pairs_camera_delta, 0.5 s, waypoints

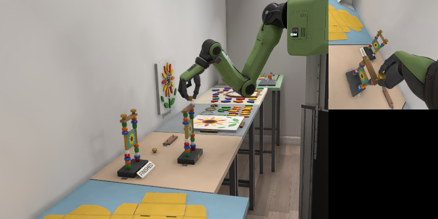R 112 -57 1497, 5 95 31, -97 12 -21, 16, tips 14 30 125, 25 60 126, 6 61 125, -10 43 56. Base. Camera 554, -6 -97 -22

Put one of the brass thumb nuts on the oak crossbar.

position x=+4 y=+12 z=+2 rotation rx=-0.7 ry=+0.8 rz=-0.1 grip=-15 thumb thumb_x=+3 thumb_y=+15 thumb_z=-4 index index_x=-2 index_y=-10 index_z=-3 middle middle_x=+0 middle_y=-6 middle_z=-3 ring ring_x=+0 ring_y=+1 ring_z=+0 | base forward=+0 left=+0 turn_left=+0.0
